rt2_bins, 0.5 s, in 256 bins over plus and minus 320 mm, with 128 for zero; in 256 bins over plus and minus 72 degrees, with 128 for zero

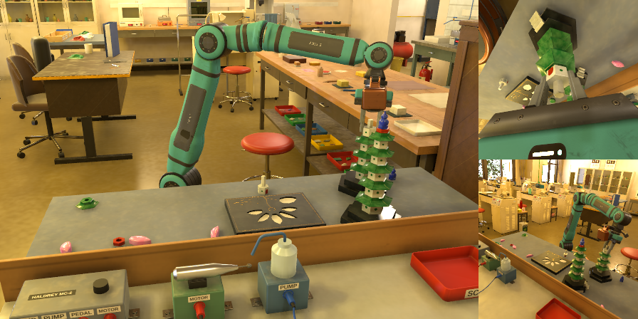R 386 641 209, 25 -10 -96, 36 93 0, 36. Camera 1660 185 619, -93 3 -37, 4 100 0

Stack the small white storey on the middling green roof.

0 128 128 128 128 128 128 141
